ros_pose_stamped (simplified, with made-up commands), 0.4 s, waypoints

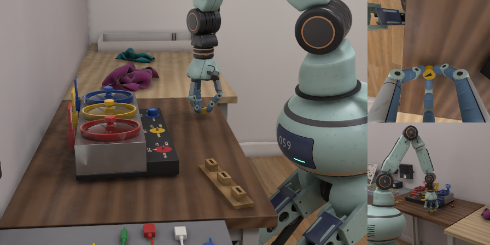R 153 -270 33, -1 0 -100, 78 -62 -1, 22, tips 0 -17 146, 16 10 146, -18 10 146. Base. Camera 833 955 456, -43 -85 -32, -89 45 0
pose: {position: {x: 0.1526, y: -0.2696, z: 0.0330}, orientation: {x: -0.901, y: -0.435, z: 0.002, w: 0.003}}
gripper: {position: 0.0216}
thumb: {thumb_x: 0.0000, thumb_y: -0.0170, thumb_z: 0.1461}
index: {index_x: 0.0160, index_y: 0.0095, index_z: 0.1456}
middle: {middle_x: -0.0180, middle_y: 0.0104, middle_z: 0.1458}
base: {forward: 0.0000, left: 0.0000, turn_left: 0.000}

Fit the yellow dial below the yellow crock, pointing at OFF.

pose: {position: {x: 0.1905, y: -0.2436, z: 0.0784}, orientation: {x: -0.778, y: -0.628, z: 0.000, w: 0.002}}
gripper: {position: 0.0067}
thumb: {thumb_x: 0.0000, thumb_y: -0.0051, thumb_z: 0.1409}
index: {index_x: 0.0014, index_y: 0.0008, index_z: 0.1375}
middle: {middle_x: -0.0022, middle_y: 0.0012, middle_z: 0.1375}
base: {forward: -0.0001, left: 0.0000, turn_left: 0.000}
